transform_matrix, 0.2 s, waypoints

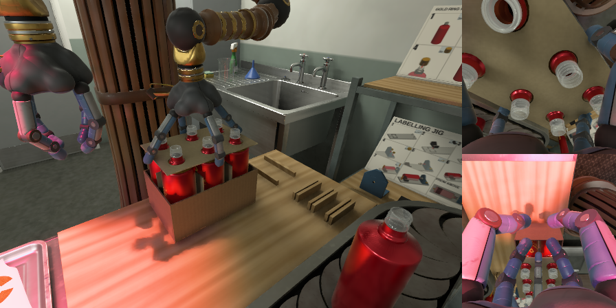R 502 -291 304, 0 0 -100, -75 66 0, 42, tips 0 -31 179, 31 0 178, 0 31 179, -31 0 178. L 487 -11 217, -1 7 -100, -100 -6 1, 169, tips 0 97 179, 142 0 160, 0 -92 179, -132 0 169. Base. Camera 1022 -260 519, -73 48 -49, 54 84 1
right matrix: -0.664 -0.748 -0.002 0.502 -0.748 0.664 0.004 -0.291 -0.002 0.005 -1.000 0.304; gripper: 0.042; thumb: 0.000 -0.031 0.179; index: 0.031 0.000 0.178; middle: 0.000 0.031 0.179; ring: -0.031 0.000 0.178
left matrix: 0.056 -0.998 -0.015 0.487 -0.996 -0.057 0.067 -0.011 -0.068 0.011 -0.998 0.217; gripper: 0.169; thumb: 0.000 0.097 0.179; index: 0.142 0.000 0.160; middle: 0.000 -0.092 0.179; ring: -0.132 0.000 0.169
base: 0.000 0.000 0.000

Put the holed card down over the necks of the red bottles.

right matrix: -0.664 -0.747 -0.002 0.502 -0.747 0.664 0.003 -0.291 -0.001 0.004 -1.000 0.304; index: 0.030 0.000 0.179
left matrix: 0.056 -0.998 -0.016 0.487 -0.996 -0.057 0.064 -0.010 -0.065 0.012 -0.998 0.217; gripper: 0.170; thumb: 0.000 0.098 0.179; index: 0.141 0.000 0.161
